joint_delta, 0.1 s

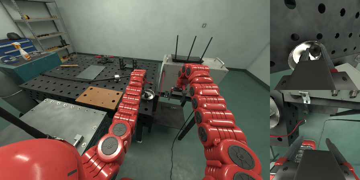R joints 19 35 -13 2 7 -36 9, 718 -159 107, 0 0 -100, 0 -100 0, 80. L joints -20 29 11 5 4 -29 96, 812 114 51, 34 -5 -94, 93 13 33, 39. Torso joints 605. Camera 168 21 630, 73 19 -66, 25 -97 0

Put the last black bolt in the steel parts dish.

R501500499500500500501500 L495494504508506496501513
